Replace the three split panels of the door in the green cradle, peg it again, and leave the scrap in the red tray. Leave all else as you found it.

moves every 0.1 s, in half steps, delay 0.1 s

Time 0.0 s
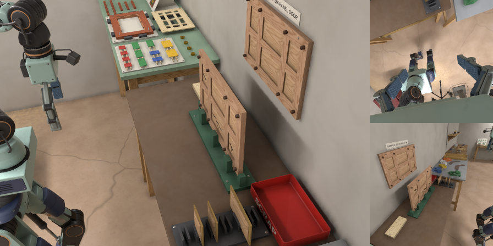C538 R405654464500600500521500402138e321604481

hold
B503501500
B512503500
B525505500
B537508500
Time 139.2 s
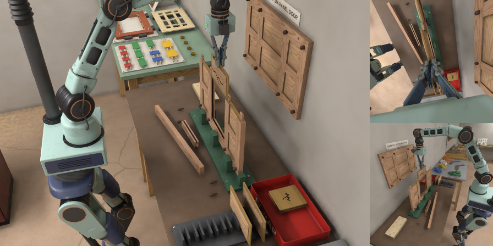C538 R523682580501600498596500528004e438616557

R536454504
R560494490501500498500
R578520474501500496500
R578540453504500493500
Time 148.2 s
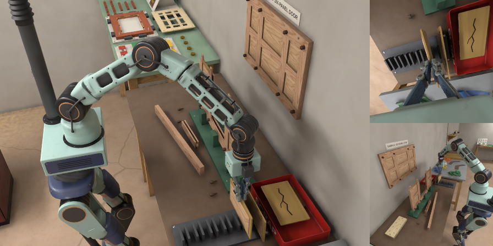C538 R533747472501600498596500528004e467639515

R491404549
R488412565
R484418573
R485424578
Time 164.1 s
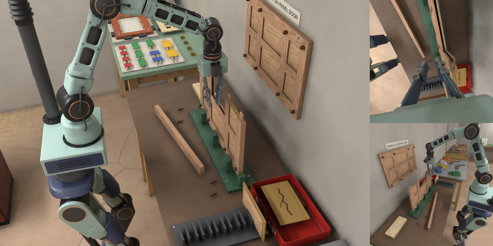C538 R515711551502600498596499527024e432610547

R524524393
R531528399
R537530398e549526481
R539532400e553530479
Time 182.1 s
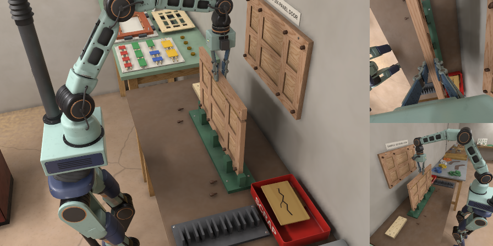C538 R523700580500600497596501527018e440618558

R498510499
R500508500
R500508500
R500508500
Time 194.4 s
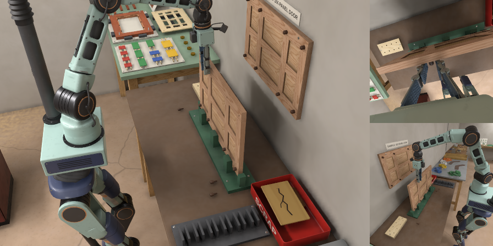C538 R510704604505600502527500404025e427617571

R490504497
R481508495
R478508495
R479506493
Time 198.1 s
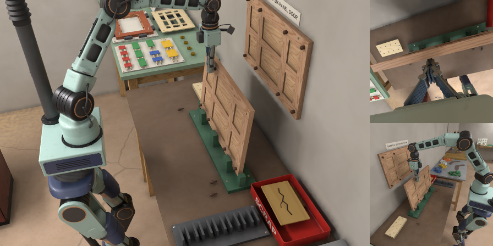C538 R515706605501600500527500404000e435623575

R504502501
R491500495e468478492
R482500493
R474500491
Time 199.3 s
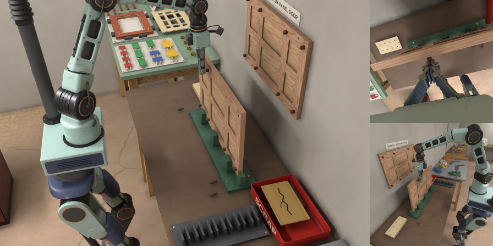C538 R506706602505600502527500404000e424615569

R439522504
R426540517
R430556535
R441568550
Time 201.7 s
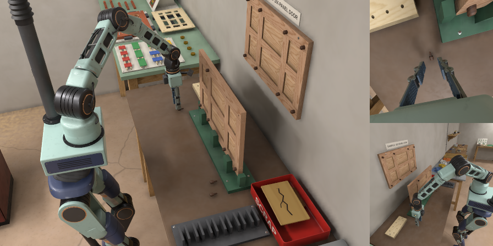C538 R476779651504600502527501404040e423651607

R502532494
R501528498
R502516501
hold
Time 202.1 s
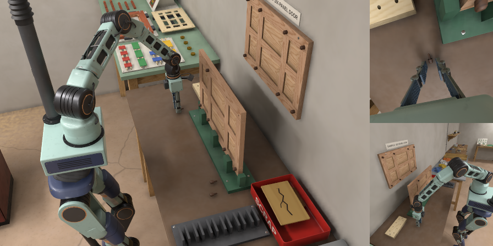C538 R476786650504600503528501404028e425654607

hold
R500500500500498500472
hold
hold
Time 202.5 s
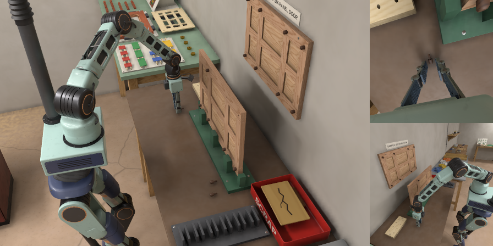C538 R476786650504600503529501404022e425654608

hold
hold
hold
hold
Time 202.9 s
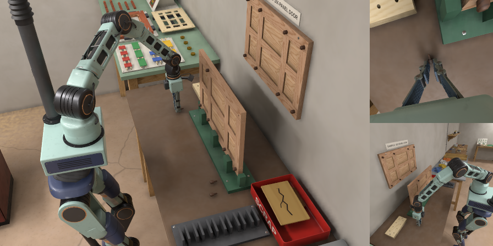C538 R476786650504600503529501404012e425654608

hold
R500482500
R500460497
R501432493
R501412486
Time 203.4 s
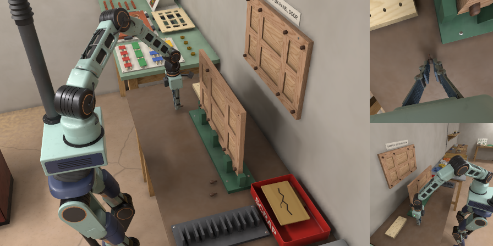C538 R476780649504600503529502404012e425651606

R505400478
R507398472
R507398469e475440461
R510398466e476444460
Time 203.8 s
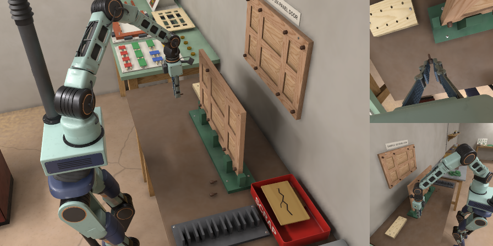C538 R477758644505600503529502404012e421637598

R512398466497502500500
R515400466
R518400468
R523400469500500500500
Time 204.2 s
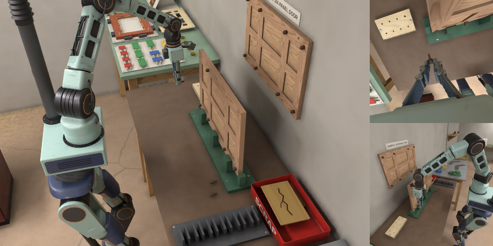C538 R480736637505600503528501404012e416625589

R528404472
R537402474
R548410483
R553424492
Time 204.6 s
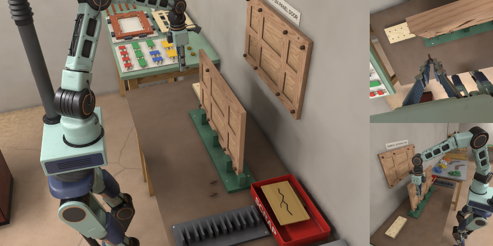C538 R487714631505600503528501404012e416618579

R551446501
R539472506
R521490507
hold
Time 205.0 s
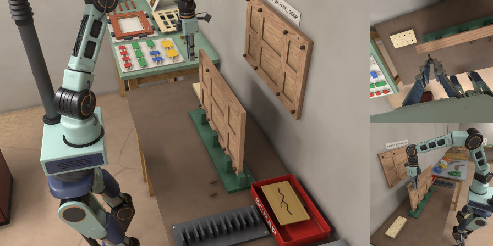C538 R496704630505600502528501404012e421620579

hold
hold
R506502502500502500500
R512502505499502502500
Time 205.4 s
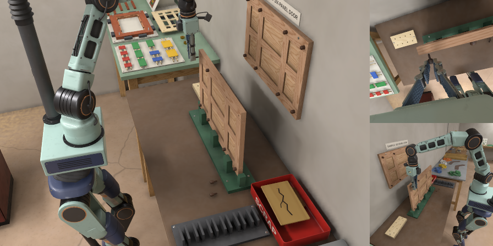C538 R497704631505600502528501404012e422620580

R516502506
R519500508500500503500
R522500508499500504500
R529500509498500506500
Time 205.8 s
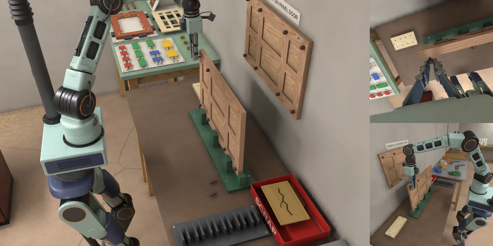C538 R500704632503600502527501404012e425623582

R529500509498500509500
R526500506498500509500
R517500504
hold
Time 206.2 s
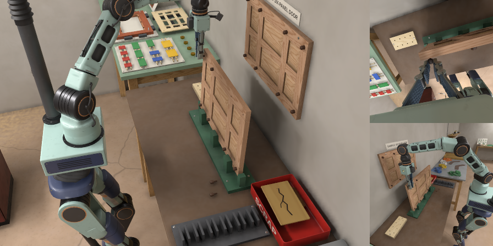C538 R506704633497600500527501404012e434630585

hold
hold
R510502503
R516502503
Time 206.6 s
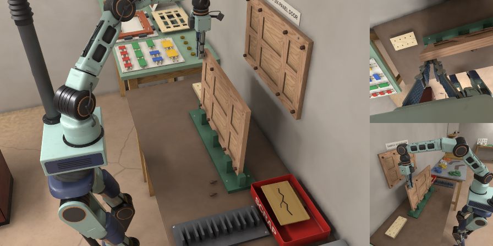C538 R506704633497600500527501404012e435631585

R522502505
R526504506
R528504507
R528504507
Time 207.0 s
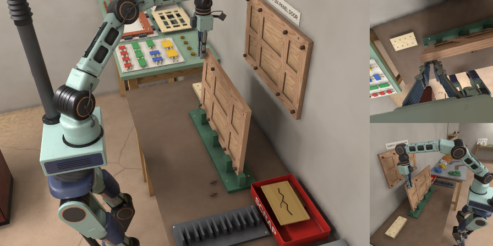C538 R508704634496600499527500404012e438634586

R523502506
hold
hold
R506500499
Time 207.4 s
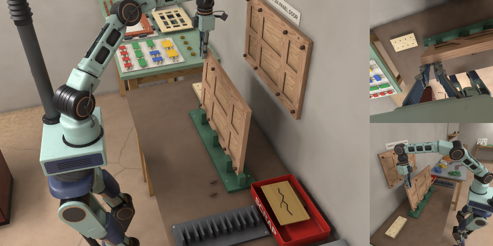C538 R509704634495600499527500404012e440636586

R494500498e470476499
R484500494502500491500e454464496
R475500492503502490500
R471500491503502490500
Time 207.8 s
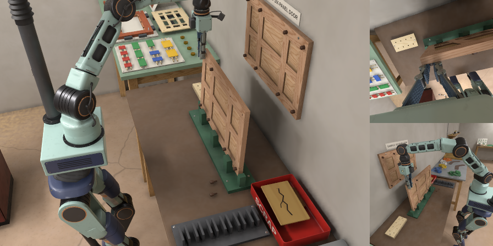C538 R507704633499600501527501404012e435631586

R475500492502500491513
R485500496
hold
hold
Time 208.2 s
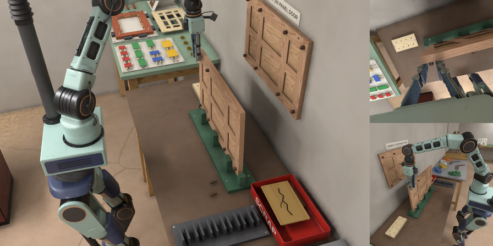C538 R502704632504600502526501404025e426624583

hold
R490502497
R481506495
R475508492
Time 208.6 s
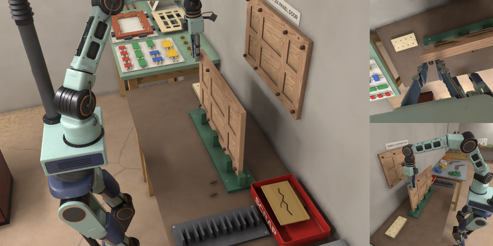C538 R501705632504600502526501404025e426624583

R477508494
R487504497
hold
R500502500
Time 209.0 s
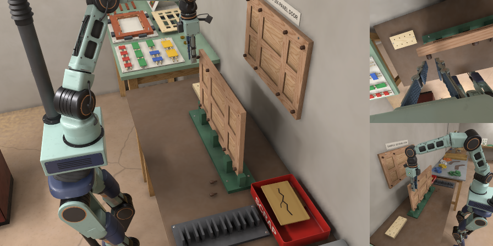C538 R497706631504600502526501404025e422621581

hold
R500500500500500500474
R500500500
hold
hold
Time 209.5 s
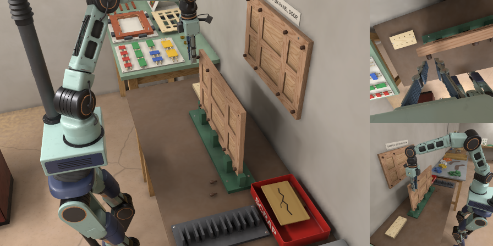C538 R497706631504600502526501404019e422621581

hold
hold
hold
R509500502
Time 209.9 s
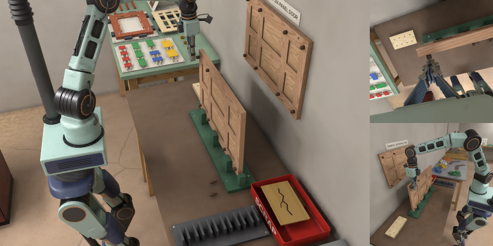C538 R497706631504600502526501404000e422621581

R519500505
R525502508
R525502508
R523502506
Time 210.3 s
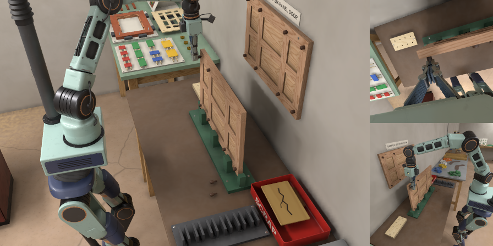C538 R501706632504600502526501404000e425623583

R526500506
R526500506
R532500508
R536500509
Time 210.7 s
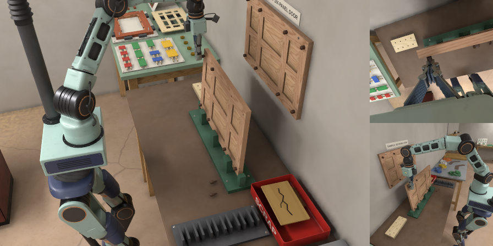C538 R504706633503600501527501404000e429627584

R539502509
R538502508
hold
hold
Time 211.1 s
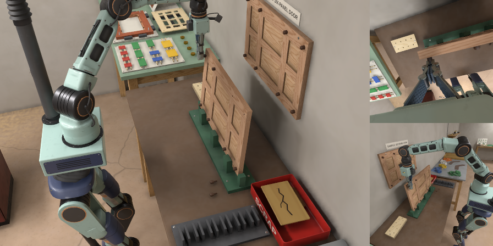C538 R507706634502600501527501404000e433630586

hold
R513500500
R498500496
R482500493
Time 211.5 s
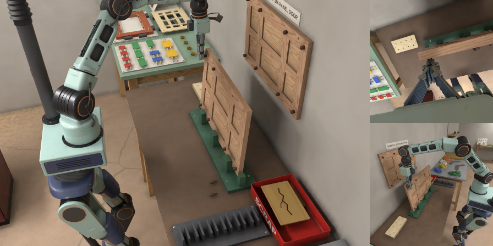C538 R506706634502600501527501404000e432629585

R472498490
R468498489
R469498490
R481500495
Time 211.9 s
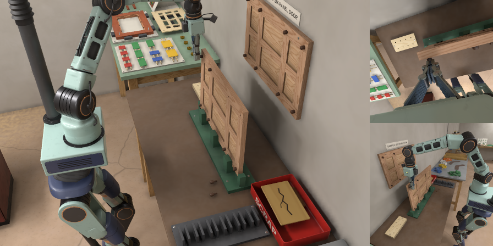C538 R501706632504600502526501404000e426623582

hold
hold
R499500502
hold
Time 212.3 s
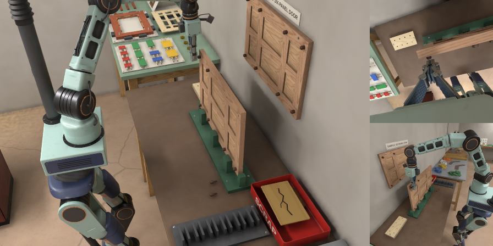C538 R499706631504600502526501404000e424622581

hold
R482502493e480490496
R464504481500500500540
R450512454
